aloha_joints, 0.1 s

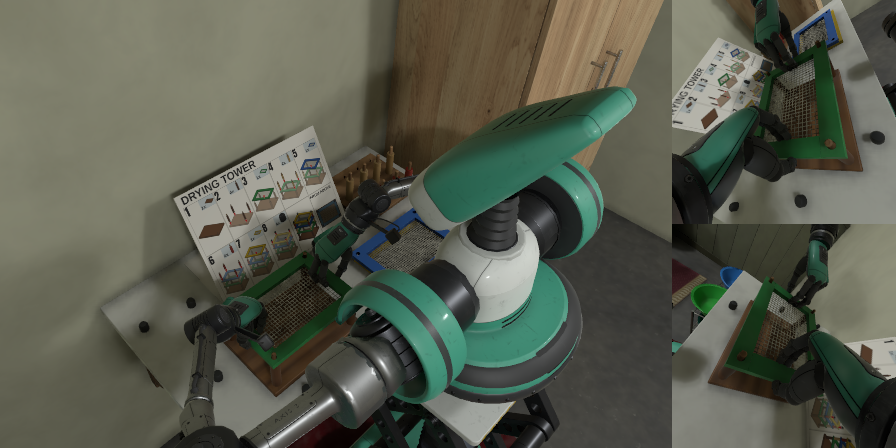R joints 55 44 -73 120 67 -53 -10, 357 15 124, 3 6 -100, 19 98 7, 26, tips 15 26 124, 24 65 125, 6 68 125, -10 42 56, -22 41 52. L joints 47 90 -67 124 105 -37 -47, 359 244 124, 5 -4 -100, -42 90 -6, 29, tips 15 -24 124, 23 -65 124, 7 -72 125, -10 -43 56, -22 -42 51. Torso joints 312. Base. Camera -228 598 1139, 49 -50 -71, -70 -71 2
[0.828, 1.569, -1.175, 2.165, 1.835, -0.651, -0.816, 0.30, 0.015, -0.024, 0.124, 0.023, -0.065, 0.124, 0.007, -0.072, 0.125, -0.010, -0.043, 0.056, -0.022, -0.042, 0.051, 0.963, 0.768, -1.270, 2.093, 1.173, -0.930, -0.175, 0.27, 0.015, 0.026, 0.124, 0.024, 0.065, 0.125, 0.006, 0.068, 0.125, -0.010, 0.042, 0.056, -0.022, 0.041, 0.052, 0.312, 0.000, 0.000, 0.000]

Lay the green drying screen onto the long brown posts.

[0.827, 1.570, -1.176, 2.166, 1.829, -0.646, -0.805, 0.35, 0.015, -0.022, 0.124, 0.023, -0.068, 0.125, 0.007, -0.074, 0.126, -0.011, -0.042, 0.056, -0.022, -0.042, 0.050, 0.963, 0.767, -1.271, 2.092, 1.170, -0.931, -0.173, 0.32, 0.015, 0.023, 0.124, 0.024, 0.068, 0.125, 0.006, 0.071, 0.126, -0.010, 0.042, 0.056, -0.021, 0.040, 0.052, 0.312, 0.000, 0.000, 0.000]
